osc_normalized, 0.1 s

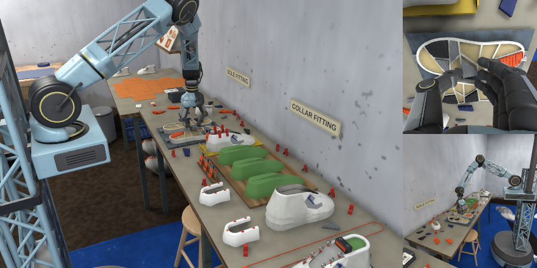R 667 339 74, 0 0 -100, -98 18 0, 33, tips 0 -28 175, 30 25 177, 0 28 178, -30 23 177. Base. Camera 66 -983 717, 39 81 -44, 89 -45 -3

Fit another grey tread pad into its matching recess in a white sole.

[0.004, 0.001, -0.010, 0.000, 0.000, 0.000, 0.76, 0.000, 0.000, 0.000, 0.000, 0.000, 0.000, 0.000, 0.000, 0.000, 0.000, 0.000, 0.000, 0.000, 0.000, 0.000]
